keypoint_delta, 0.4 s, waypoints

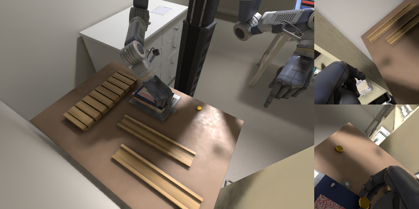R 27 503 396, 3 100 -2, 82 -4 -57, 17, tips 14 29 124, 24 61 126, 6 63 125, -10 40 61, -21 39 55. L 393 381 341, 0 100 0, 55 0 84, 63, tips 15 7 124, 15 -99 126, 6 -44 74, -10 -40 66, -21 -39 59. Base. Camera 571, 1 79 61, 100 -1 0

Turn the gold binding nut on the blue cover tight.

R502499502524501495468501493t503509498i499493498m500493497r500501497l500501498 L500500500503501503498500495t500500500i500499500m500500500r500499500l500500500 B500500500
